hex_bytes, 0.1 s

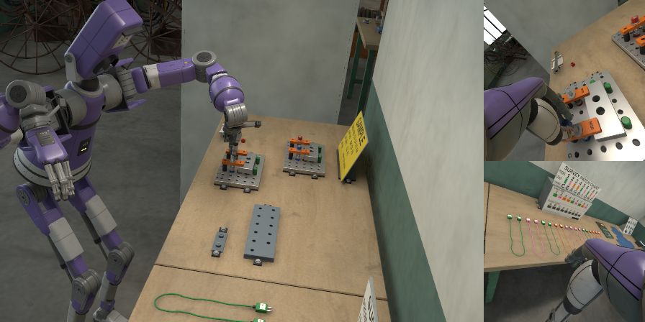R -402 636 988, 0 100 0, 64 0 -77, 96, tips 15 -12 123, 21 106 124, 4 106 125, -13 107 122. L 27 837 1601, -1 100 0, 11 0 -99, 10, tips 15 -34 124, 24 -57 124, 6 -60 125, -10 -43 56. Base. Camera 954, 3 48 88, 100 -7 0

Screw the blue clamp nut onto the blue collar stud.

8008008008008008000008008008008008008008008008008008008008027F9807800800800FFF800800800800800800800800800800800800800800800
